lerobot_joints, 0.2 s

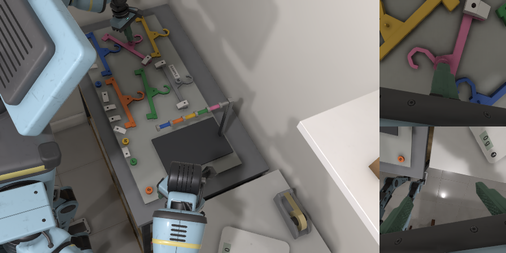R joints 91 64 -62 124 94 -106 34, 376 -301 1081, 0 1 -100, 43 -91 -1, 110. L joints 87 53 -98 44 115 -62 -76, 542 540 837, 14 -21 -97, -85 -53 -1, 0. Torso joints 487. Base. Camera 188 -583 2072, 28 43 -86, 90 -42 8
{"right_j1.pos": 91.2, "right_j2.pos": 63.9, "right_j3.pos": -62.3, "right_j4.pos": 123.6, "right_j5.pos": 93.9, "right_j6.pos": -105.9, "right_j7.pos": 33.7, "right_grip.pos": 100, "left_j1.pos": 86.8, "left_j2.pos": 53.5, "left_j3.pos": -98.2, "left_j4.pos": 43.7, "left_j5.pos": 114.8, "left_j6.pos": -61.7, "left_j7.pos": -75.6, "left_grip.pos": 0, "t1.pos": 486.7, "forward.pos": 0.0, "left.pos": 0.0, "turn_left.pos": 0.0}

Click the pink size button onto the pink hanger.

{"right_j1.pos": 91.1, "right_j2.pos": 63.8, "right_j3.pos": -62.3, "right_j4.pos": 123.6, "right_j5.pos": 93.9, "right_j6.pos": -105.9, "right_j7.pos": 33.7, "right_grip.pos": 100, "left_j1.pos": 85.9, "left_j2.pos": 52.7, "left_j3.pos": -97.8, "left_j4.pos": 42.4, "left_j5.pos": 115.1, "left_j6.pos": -61.4, "left_j7.pos": -76.4, "left_grip.pos": 0, "t1.pos": 486.7, "forward.pos": 0.0, "left.pos": 0.1, "turn_left.pos": 0.0}
